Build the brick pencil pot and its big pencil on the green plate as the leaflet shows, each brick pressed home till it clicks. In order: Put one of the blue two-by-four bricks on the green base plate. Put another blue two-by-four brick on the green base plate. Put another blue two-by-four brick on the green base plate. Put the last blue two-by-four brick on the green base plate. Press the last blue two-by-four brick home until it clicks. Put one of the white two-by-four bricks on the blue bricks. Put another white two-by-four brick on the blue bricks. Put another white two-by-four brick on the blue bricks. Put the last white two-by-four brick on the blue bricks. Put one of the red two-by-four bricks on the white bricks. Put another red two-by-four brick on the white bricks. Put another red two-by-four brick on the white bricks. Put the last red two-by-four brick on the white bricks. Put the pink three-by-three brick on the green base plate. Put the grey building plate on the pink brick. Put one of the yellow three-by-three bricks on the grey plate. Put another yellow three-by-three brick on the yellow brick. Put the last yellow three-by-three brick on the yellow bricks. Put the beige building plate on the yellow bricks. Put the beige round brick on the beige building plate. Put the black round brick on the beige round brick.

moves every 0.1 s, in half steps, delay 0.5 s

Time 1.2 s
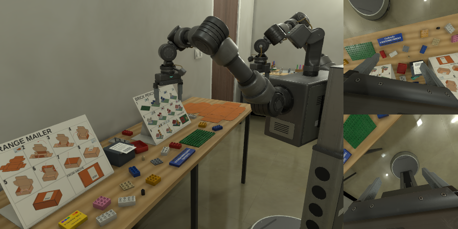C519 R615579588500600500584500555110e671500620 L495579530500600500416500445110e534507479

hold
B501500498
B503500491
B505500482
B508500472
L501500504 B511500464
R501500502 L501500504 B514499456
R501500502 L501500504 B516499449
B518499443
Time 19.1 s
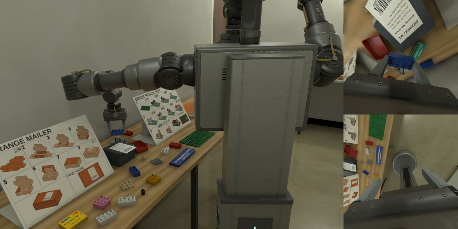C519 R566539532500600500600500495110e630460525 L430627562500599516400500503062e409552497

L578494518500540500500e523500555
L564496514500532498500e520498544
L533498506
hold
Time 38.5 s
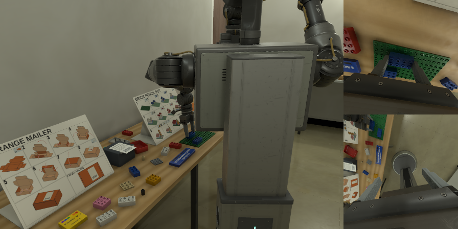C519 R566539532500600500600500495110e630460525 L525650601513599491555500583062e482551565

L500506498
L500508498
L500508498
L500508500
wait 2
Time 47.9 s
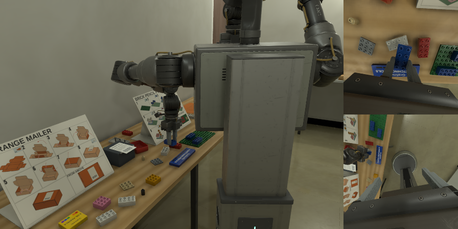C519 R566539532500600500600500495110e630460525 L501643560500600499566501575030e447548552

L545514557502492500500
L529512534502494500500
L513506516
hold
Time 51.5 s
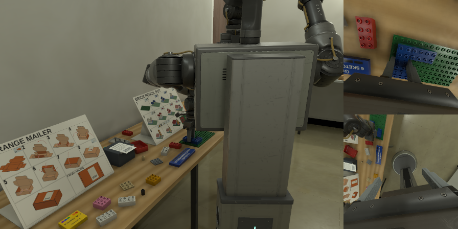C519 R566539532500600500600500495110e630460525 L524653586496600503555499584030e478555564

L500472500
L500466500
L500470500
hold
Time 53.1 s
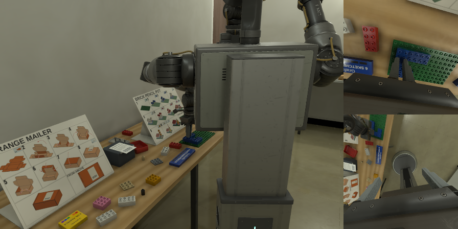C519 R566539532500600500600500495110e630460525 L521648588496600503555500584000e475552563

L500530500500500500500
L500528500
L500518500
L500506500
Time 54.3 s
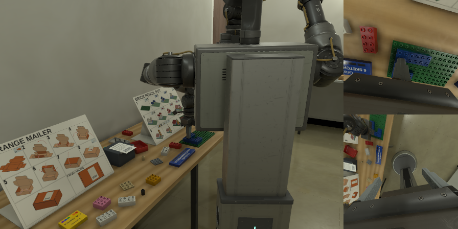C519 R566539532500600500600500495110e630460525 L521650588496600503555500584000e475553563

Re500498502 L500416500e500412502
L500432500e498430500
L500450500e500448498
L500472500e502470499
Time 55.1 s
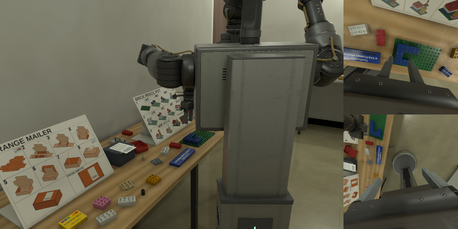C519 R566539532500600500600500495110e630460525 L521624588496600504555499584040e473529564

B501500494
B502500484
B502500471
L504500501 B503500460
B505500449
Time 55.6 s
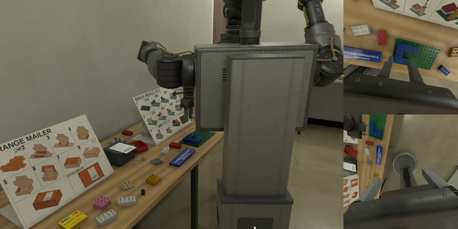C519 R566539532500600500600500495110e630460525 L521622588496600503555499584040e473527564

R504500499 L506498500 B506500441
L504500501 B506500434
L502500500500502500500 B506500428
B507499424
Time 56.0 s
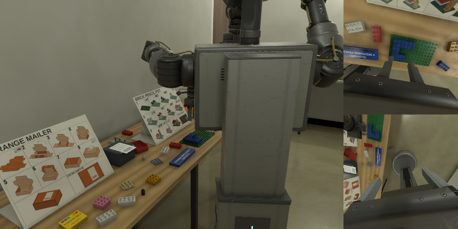C519 R572539532500600500599500487110e635460520 L531623592497600504561499579040e482527572

B507499421
R502500499 B507499421
B507499423
B507499427
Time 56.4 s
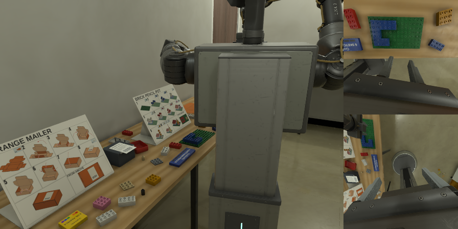C519 R588539532500600500595500468110e648460508 L560623598497600504575499566040e507527588

B506499431
B505500439
B505500447
B504500457
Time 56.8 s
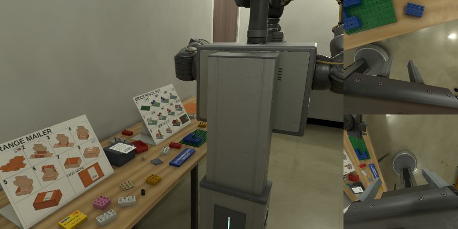C519 R608539526500600500583500445110e659460489 L599623597498600505590499543040e541527600

L498500501 B503500467
R498500501 B502500478
B501500489
R496498501 L496500501500498500500 B504500500
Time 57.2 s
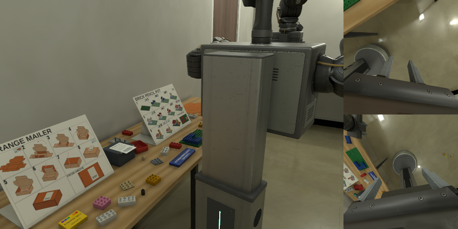C519 R621539519500600500572500431110e664460473 L624622591499600505596499526040e570527604

B513500507
R499500504 B524500511
B535500516
B544501520
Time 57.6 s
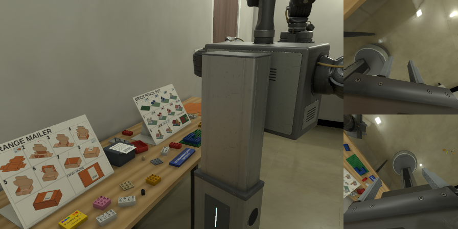C519 R625539516500600500568500427110e666460466 L632622588500600505598499521040e581527604

B553501524
B559501525
L498500501 B563502528
L500500502 B565502530
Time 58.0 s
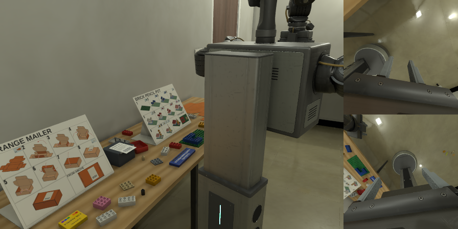C519 R629539524500600500570500429110e672460476 L634622596500600505597499524040e583527611

B567502528
B566502526
B564502527
B558501524
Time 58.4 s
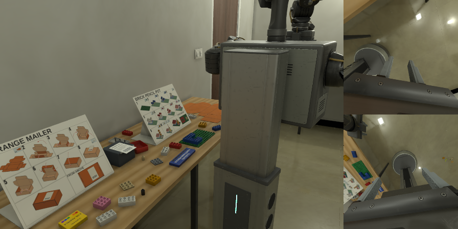C519 R643539550500600500576500435110e688460501 L641622622499600505594499533040e589527629

B552501521
B545501520
B535501516
B524500510
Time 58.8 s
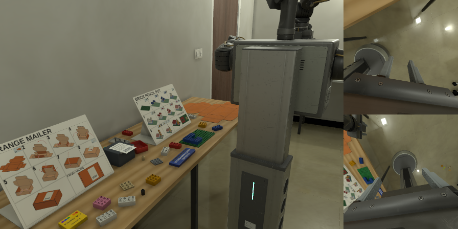C519 R656539577500600500581500442110e704460532 L648623648498600505591500541040e594527651

L499496496 B514500505
B504500503
L500496494 B500500506
B500500512
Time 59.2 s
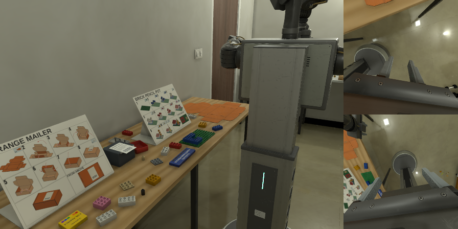C519 R662539594500600500584500446110e714460554 L650623665498600504589500546040e597527666

B502500520
B502500527
L499502504 B503500533
B504500539
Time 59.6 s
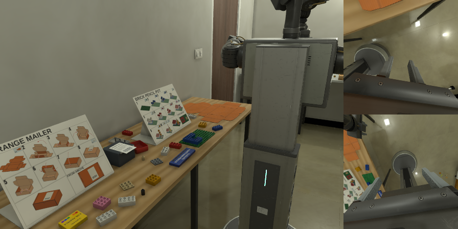C519 R662539595500600500585500447110e715460558 L650622666498600505588500547040e597527669

L497498497 B504500545
B504500550
R498500501 B505501556
B506501561
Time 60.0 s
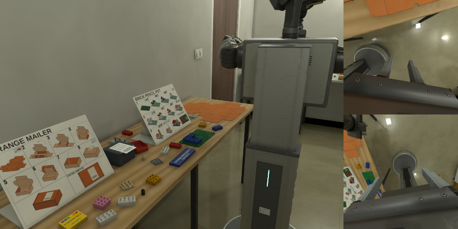C519 R657539600500600500589500455110e713460566 L638623670498600504584500554040e587527667

B506501565
L498500500 B506501569
B506501573
B507501577
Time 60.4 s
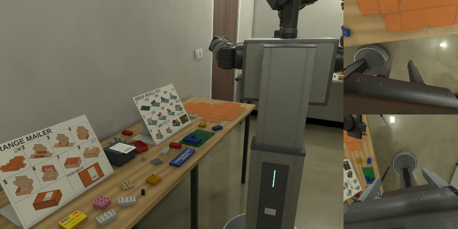C519 R645539606500600500595500470110e707460581 L616622672497600504574499567040e567527662

B507501579
B507501582
B507501584
R499500498 L498498500 B507501584
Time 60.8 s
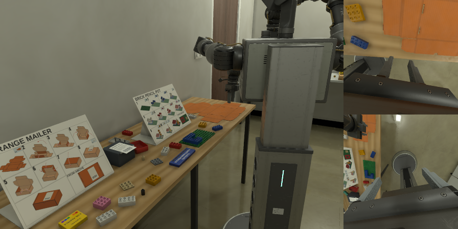C519 R629539612500600500600500491110e695460600 L587622670496600503558499581040e541527650

B508501585
B508501584
B507501585
B507501584
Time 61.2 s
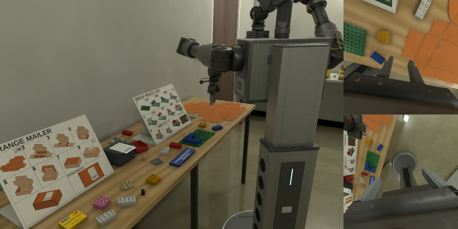C519 R612539614500600500599500512110e677460618 L558623662496600502540500592040e515527630

B507501582
B507501579
B506501575
L502500500 B506501572
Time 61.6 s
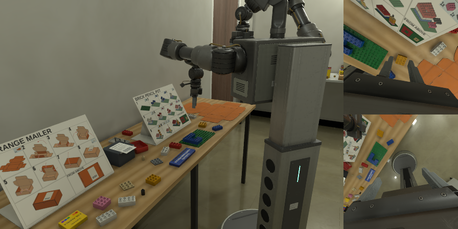C519 R589539612500600500592500540110e653460632 L524623641495600501512500599040e494527602

B506501569
B506501566
B505501561
B504501555
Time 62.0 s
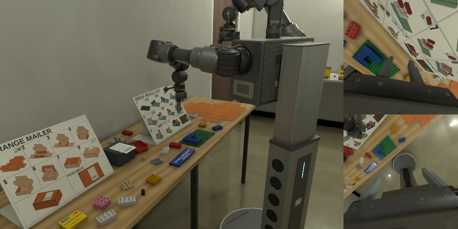C519 R571539604500600500580500560110e628460639 L501622618495600500488499599040e481527572

L502498500 B504501549
R504498501 B504501544
B503501539
R501500502 L501500502 B502501532
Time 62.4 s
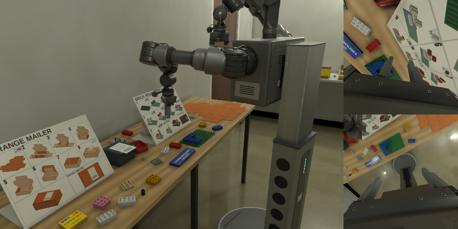C519 R559539595500600500567500575110e607460641 L487623595495600499469499595040e476527546

B502501525
B502501519
B501501513
R501500502 L501500502
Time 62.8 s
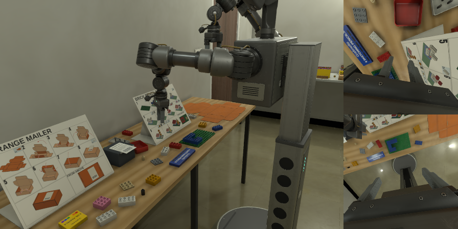C519 R551539588500600500556500583110e593460639 L480622579495600498457499590040e476527528

L501500502
hold
hold
hold
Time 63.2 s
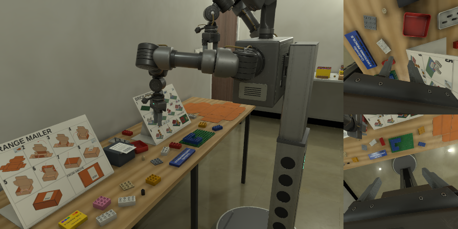C519 R549539585500600500552500585110e586460638 L478622573495600498453499588040e476527520

hold
R505512512500508500460 L495498478500498498500 B500500500
R510526525500518500460 L487496451501498496500
R515544539500528500460 L478498422503496495500
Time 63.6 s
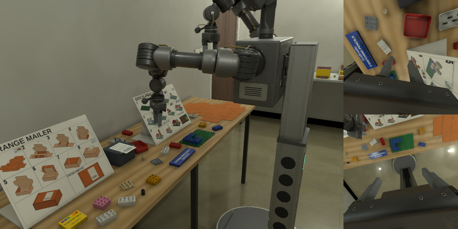C519 R549539586500600500552500585110e586460638 L478622573495600498453499588040e476527520

R516556543500536500460 L475502403503496495500
R517566546500540500460 L472508392501494494500
R519568548500542500466 L471510387501494496500e502500393
R518570550500540500500 L469510387500494498500
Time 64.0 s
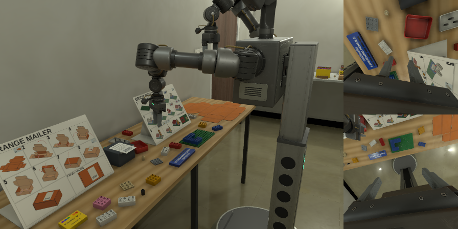C519 R550542588500600500557500582102e586461641 L477622569496600498452500588040e475527515

R520570550500540500500 L471510387500494500500
R520570550500542500500 L471510387500494500500
R519570548500542500500e494542542 L469512385500494500500
R517572548500540500500e494542540 L467512386500494500500
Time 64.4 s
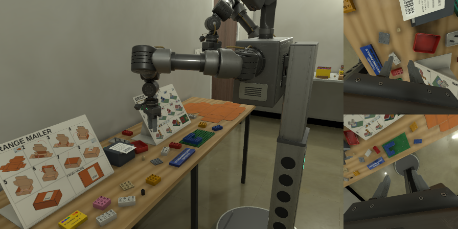C519 R554556598500600500579500561039e583469652 L471624545500600500449500586040e474528493

R517570548500540500500 L469512387498494500500
R519570548500540500500 L471512387498494500500
R519572548500542500500 L471514387500494500500
R519572548502542500500 L468514389500494502500e537506429
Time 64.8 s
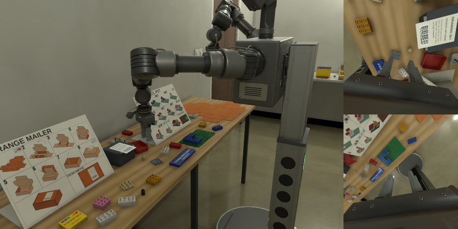C519 R558570608500600500593500536039e581478661 L464626522500600501445499584040e478529472

R517572546502542500500 L469514387500494502500e538504439
R517572546500540500500 L469514387500494500500e534504447
R517572548500540500500 L471516387500494500500e534512449
R517570548500540500500 L468512389e530516456
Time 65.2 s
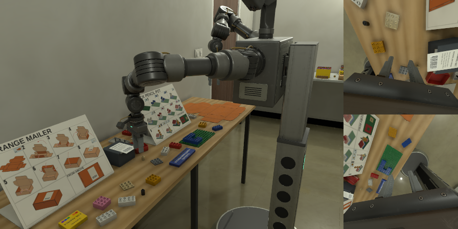C519 R561585618500600499600500508039e580488670 L458629499500600501442500581040e485531454

R518576544500542500500 L471518387498494501500e527524466
R513578532500542500500 L469518387498494500500e518518476
R507580520502540500500 L468516389500494500500e512510486
R504584509502540500500 L468516389500494502500
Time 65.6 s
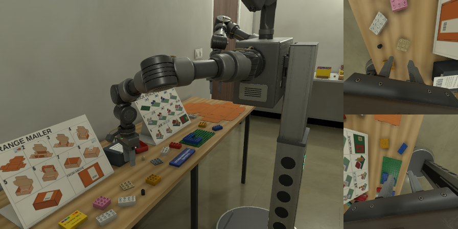C519 R565600627500600500598500479039e580501678 L452631476500600501438499579040e492533443

R500584502500540500500 L470520389500494502500
R500588500500542500500 L473528396498494500500
R500586500500540500500e490576499 L474532413498494500500
R502584500500540500500e494572499 L482540448
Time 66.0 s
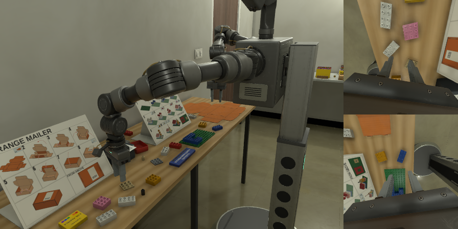C519 R567614633500600500589500455039e581516684 L446635456501600501436500577040e496536437

R500578500500536502500e499566498 L493544480500498502500
R500562500500530502500 L500532498
R502546500500522502500
R502522500
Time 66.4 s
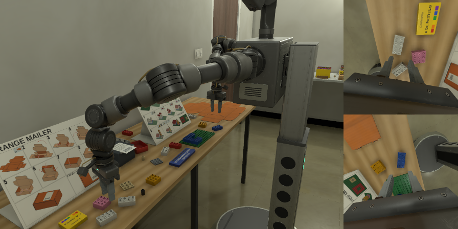C519 R567632633501600500573499431039e578532685 L440640435501600500433500574040e494540440

R502508500500504500500
hold
hold
R500520500
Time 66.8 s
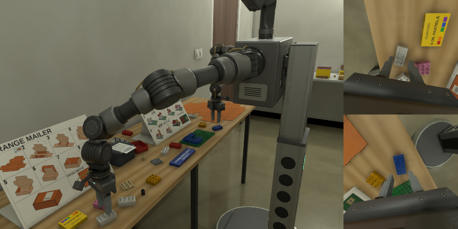C519 R567645633500600500556500417039e578544684 L439646433500600500432500573040e493544442

R502538499
R502548500502500500500
R500542500
R500526500
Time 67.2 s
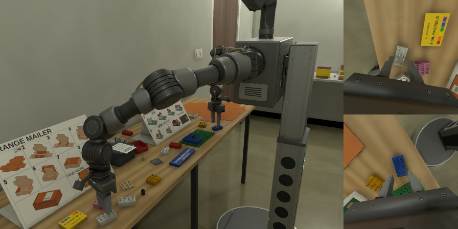C519 R567646633500600500555500416039e579545684 L439646433500600500432500573040e493544442

hold
R500500500
hold
hold
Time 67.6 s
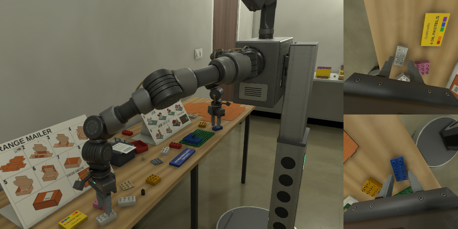C519 R567654633500600500555500416039e579552683 L439646433500600500432500573040e493544442

R500500500500500500461
hold
hold
hold
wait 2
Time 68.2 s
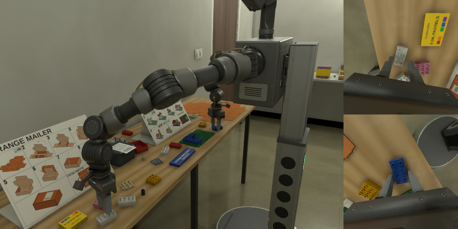C519 R567655633500600501555500416039e579553683 L439646433500600500432500573040e493544442

R500486500
R500464500
R497446497500508500500
R490442489500520500500
R477450476500532500500
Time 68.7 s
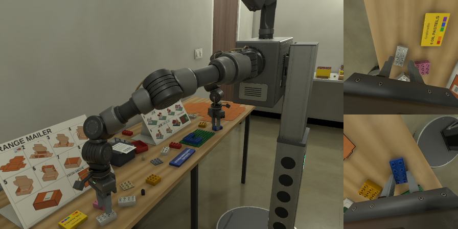C519 R567655633500600501555501416030e579553683 L439646433500600500432500573040e493544442

R466462465500538500500e456464468
R459474459500540498500
R455480456500538500500
R456486454500540500500
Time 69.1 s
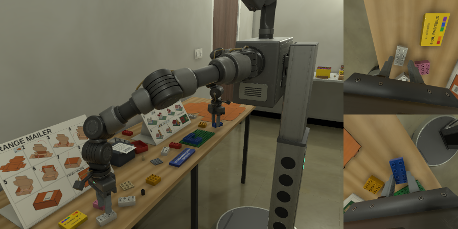C519 R566645632500600500547501412030e577546683 L439646433500600500432500573040e493544442

R456490454500540500500
R456494454500540500500
R456496454500540502500
R456500454500540502500
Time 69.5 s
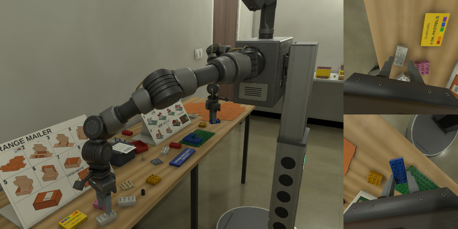C519 R559640624500600501525501403030e568541676 L439646433500600500432500573040e493544442

R454502453500540500500
R456506454500540500500
R456512454500540500500
R459518457500538502500
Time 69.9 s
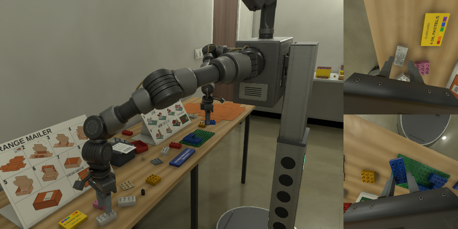C519 R549639614500600500493500400030e561541667 L439646433500600500432500573040e493544442

R463524460500536502500e480522458
R472528470500532502500e485522463
R482528483500526500500
R491520494500516500500
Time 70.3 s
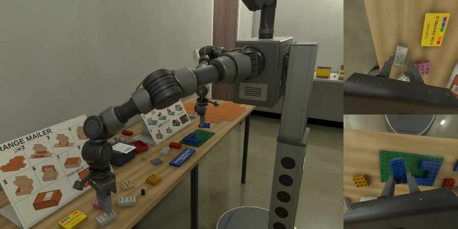C519 R540640606500600501469501405030e555543657 L439646433500600500432500573040e493544442

R499510498
hold
R502500500
hold
